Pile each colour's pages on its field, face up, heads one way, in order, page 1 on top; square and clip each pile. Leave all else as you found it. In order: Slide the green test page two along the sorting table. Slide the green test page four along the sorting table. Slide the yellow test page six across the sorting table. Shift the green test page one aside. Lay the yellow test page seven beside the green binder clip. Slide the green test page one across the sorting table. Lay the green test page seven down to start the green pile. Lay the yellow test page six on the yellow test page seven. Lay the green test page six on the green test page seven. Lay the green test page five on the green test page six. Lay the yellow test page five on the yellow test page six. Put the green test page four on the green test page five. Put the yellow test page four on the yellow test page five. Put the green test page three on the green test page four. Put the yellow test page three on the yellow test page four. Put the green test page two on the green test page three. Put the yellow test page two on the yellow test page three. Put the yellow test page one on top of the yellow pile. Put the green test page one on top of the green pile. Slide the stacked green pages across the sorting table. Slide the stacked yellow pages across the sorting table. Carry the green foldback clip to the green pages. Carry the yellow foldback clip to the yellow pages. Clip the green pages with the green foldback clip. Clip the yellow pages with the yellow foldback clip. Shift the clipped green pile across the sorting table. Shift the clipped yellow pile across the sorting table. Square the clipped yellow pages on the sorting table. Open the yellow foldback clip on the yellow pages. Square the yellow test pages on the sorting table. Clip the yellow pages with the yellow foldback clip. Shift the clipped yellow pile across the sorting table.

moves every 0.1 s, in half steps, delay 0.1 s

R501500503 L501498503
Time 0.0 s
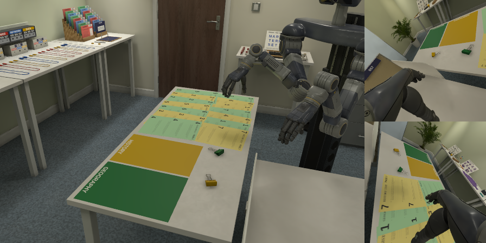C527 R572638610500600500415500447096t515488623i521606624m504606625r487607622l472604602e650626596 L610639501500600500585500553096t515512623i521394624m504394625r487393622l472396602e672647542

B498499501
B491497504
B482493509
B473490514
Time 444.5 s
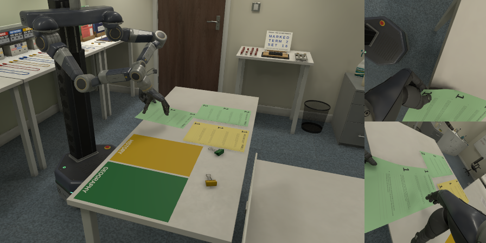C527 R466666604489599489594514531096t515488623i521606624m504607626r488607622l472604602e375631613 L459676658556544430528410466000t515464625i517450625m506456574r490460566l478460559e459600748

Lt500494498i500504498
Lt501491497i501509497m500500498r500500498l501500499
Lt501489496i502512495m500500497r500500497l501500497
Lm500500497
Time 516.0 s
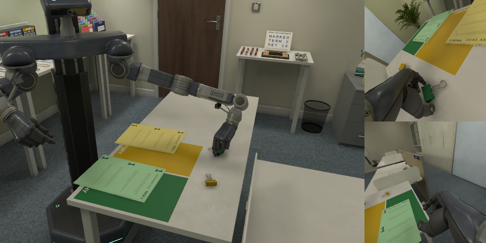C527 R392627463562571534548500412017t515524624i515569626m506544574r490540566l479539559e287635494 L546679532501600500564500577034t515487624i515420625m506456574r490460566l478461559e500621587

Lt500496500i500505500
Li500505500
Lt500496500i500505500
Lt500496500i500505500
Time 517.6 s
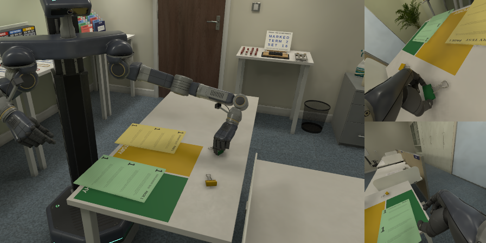C527 R392627463562571534548500412017t515524624i515569626m506544574r490540566l479539559e287635494 L546678532500600500564500577016t515476624i516432624m507456568r490460560l479460555e500621587

L497464501m500500497l500499498
L496432500
L488424497
L479432493500496504500m500499499r499499499l500499499
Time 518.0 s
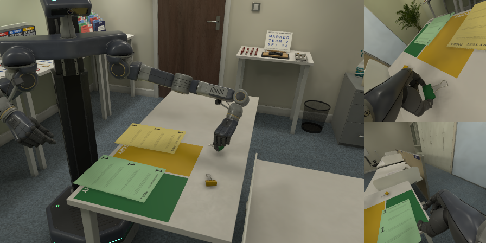C527 R392627463562571534548500412017t515524624i515569626m506544574r490540566l479539559e287635494 L546671532501600500564500576016t516475624i515432624m507456564r491459557l479459552e501619589

L469446486500484511500e500494524
L460458482502474516500e497504531
L450468480503472519500t504459481r500498499e493516532
L445472476501472518500e491520531
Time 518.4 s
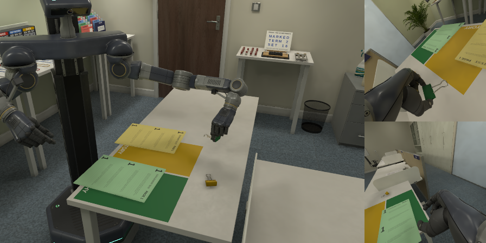C527 R392627463562571534548500412017t515524624i515569626m506544574r490540566l479539559e287635493 L540659529494600500556503583017t516475624i515432624m507455563r490458556l478458551e501618595

L441474474501470518500
L441476476501470518500
L442476477501470518500
R505498504 L443476475503470519500
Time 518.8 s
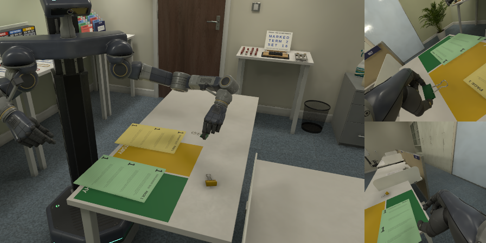C527 R392627463562571534548500412017t515524624i515569626m506544574r490540566l479539559e287635494 L527653523480598498535508593016t515475623i515432624m507455563r490457556l478458551e499623602

R536498518500500496500 L441476474503470519500
R571498533501502494500 L441476476501470518500e488516521
R585498540503502493500 L442478477500470520500e490512522
R587496541503502493500 L442478477502470521500
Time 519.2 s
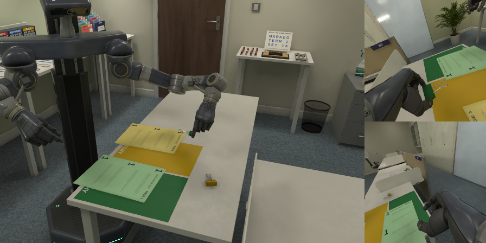C527 R401627466564569534548499412017t515524624i515569626m506544574r490540566l479539559e291635489 L514648517468595494511510599016t515475623i515432624m507455563r490457556l478458551e496627607

R585496540503502493500e563492451 L442476477503470519500
R585496540501502492500e570492455 L441476476501470518500
R585496540501502492500e578496458 L440476478501470518500
R585496540503502493500 L442476479501470518500
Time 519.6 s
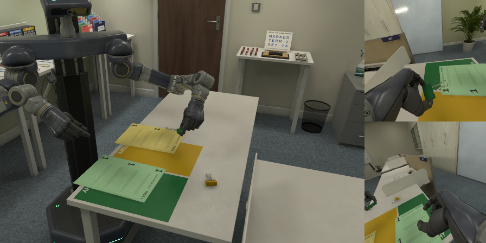C527 R420626475568565535547499412017t515524624i515569626m506544574r490540566l479539559e305633478 L501643511457589487487509599016t515475623i515432624m507455563r490457556l478458551e494630610

R585496540503502493500 L442476477501470518500
R585496540501502492500 L441476476502470521500
R583496539501504492500e590502485 L440476478502470521500e504490500
R583498539504502491500e588500493 L444478479502474516500
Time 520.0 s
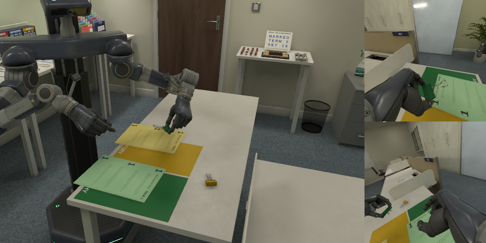C527 R440625484571561535546498411017t515524624i515569626m506544574r490540566l479539559e325634472 L488637506449583477464504593016t515475623i515432624m507455563r490457556l478458551e493631612

R585496540503502493500e589500498 L466484487500484509500
R578496537501502492500e583498504 L486494496500494504500
R547498523
hold
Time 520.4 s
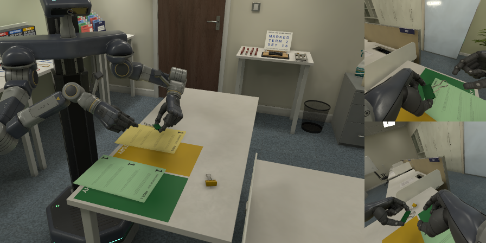C527 R459624492575556536544497410017t515524624i515569626m506544574r490540566l479539559e344633471 L480634502446579471452500588016t515475623i515432624m507455563r490457556l478458551e494628612

R496498500
hold
R497498501
hold
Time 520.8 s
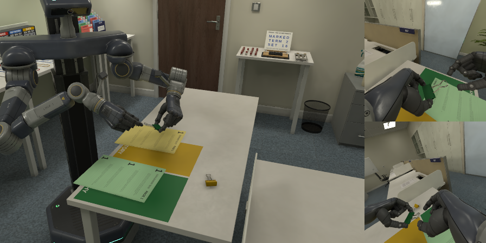C527 R461625493576555535544497410017t515524624i515569626m506544574r490540566l479539559e346633471 L480634502446579471452500588016t515475623i515432624m507455563r490457556l478458551e494628612

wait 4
R496498500
hold
R496498500
hold
hold
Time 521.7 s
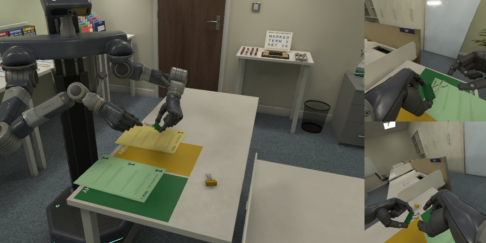C527 R461624493576555535544497410017t515524624i515569626m506544574r490540566l479539559e346633471 L480634502446579471452500588016t515475623i515432624m507455563r490457556l478458551e494629612

R508506506503500499500
R520514509504500500500
R526518511506500501500
R523514512505500498500
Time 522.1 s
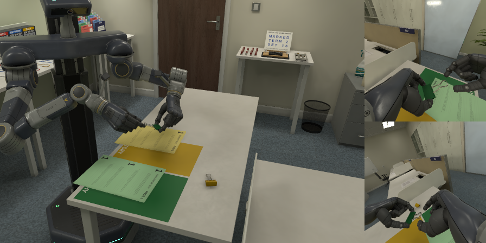C527 R464627494576554537544499410017t515524624i515569626m506544574r490540566l479539559e348634472 L480634502446579471452500588016t515475623i515432624m507455563r490457556l478458551e494629612

R512508507503500499500
hold
hold
hold
Rt500508500i501491500
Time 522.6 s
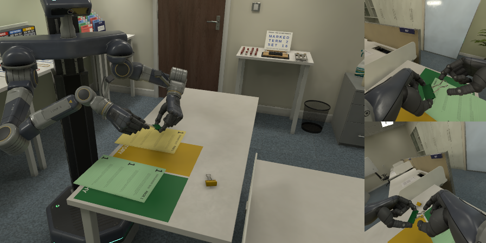C527 R467628496576553538544501410017t515524624i515569626m506544574r490540566l479539559e351636473 L480634502446579471452500588016t515475623i515432624m507455563r490457556l478458551e494629612

Rt500512500i501488500
Rt500509500i501493499
Rt500503499i500495498r500500499
R497498501t501508497i502490496m500500497r500500497l500500498
Rt501514495i502484494l501500497
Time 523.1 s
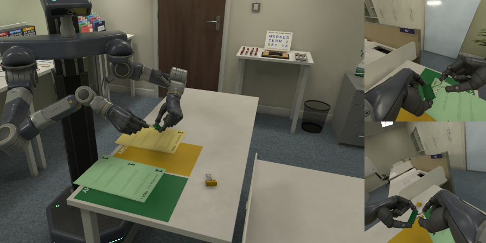C527 R467628496576553538544501410006t515531625i516562626m506544574r490540566l479539559e351635473 L480634502446579471452500588016t515475623i515432624m507455563r490457556l478458551e494629612

Rt501515495m500500497r500500497
Rt501515495i502484494m500500497r500500497l501501497
Rt500507498i501495499m500500497r500500497
Rt500507498i501494498m500500497r500500497l500500498
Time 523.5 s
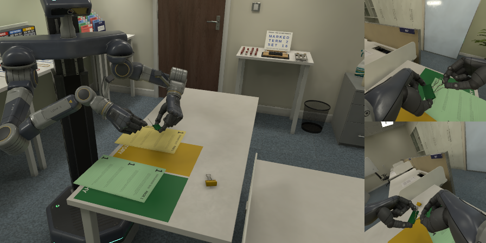C527 R467628496576553538544501410000t516540621i517551622m506544570r490540562l479539556e351635473 L480634502446579471452500588016t515474623i515432624m507455563r490457556l478458551e494629612

Rt499494503i499507504m500500505r500500505l500499504
Rt500496502i499505502
R499496502t500504499i500497499m500500503r499501503l500500502
R509486504502496501500t501514495i502486494m500500497r500500497l500500498
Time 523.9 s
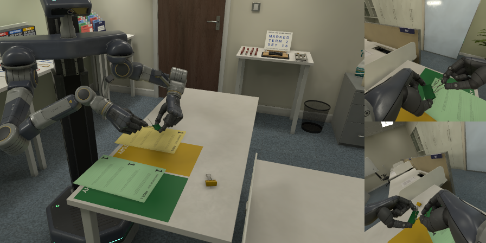C527 R467628496576553538544501410000t516537624i516555625m506543573r491540564l479539558e351635473 L480634502446579471452500588016t515474623i515432624m507455563r490457556l478458551e494629612

R512482503503496503500t501515495m500500497r500500497
R505490502t501509497i502492497m500500497r500500497l501501497
R499496502500498500500t499495502i499506503m500500504r500500504l500500503e500492496
Rt500497500i500504501m500500503r500500503l500500503e497494497
